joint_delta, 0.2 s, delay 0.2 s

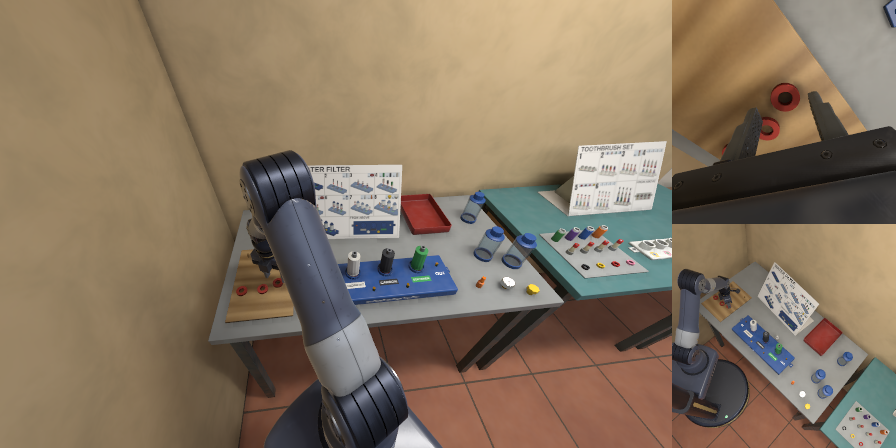R joints 6 47 87 0 46 50, 524 -52 42, -1 0 -100, -83 -56 1, 54. Torso joints 527. Base. Camera 7 101 731, 58 -47 -67, -63 -78 0

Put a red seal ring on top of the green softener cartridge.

R502500502501497496500 B500500500
